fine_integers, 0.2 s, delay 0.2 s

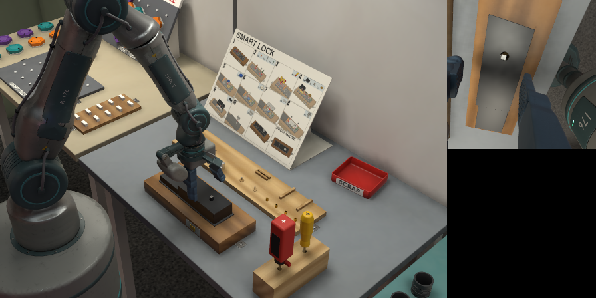R 370 -166 102, -1 0 -100, -98 20 1, 80. Camera -527 -959 1158, 63 49 -61, 61 -79 -1
37027,-16618,10179,19830,-24303,-71,7961

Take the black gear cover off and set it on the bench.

37319,-16709,7603,19827,-24301,-75,7961
